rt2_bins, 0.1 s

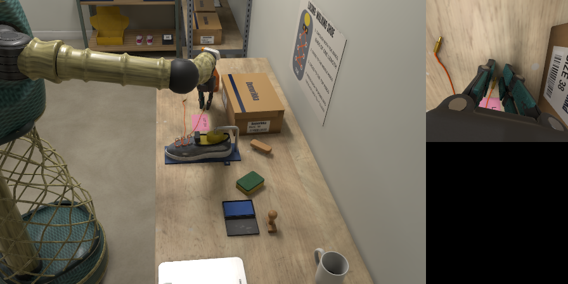R 829 -259 19, -1 0 -100, 57 -82 -1, 20. Base. Camera -181 -1414 1032, 53 57 -63, 75 -66 4

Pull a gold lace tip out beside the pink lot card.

0 128 129 143 127 129 128 209 128 128 128
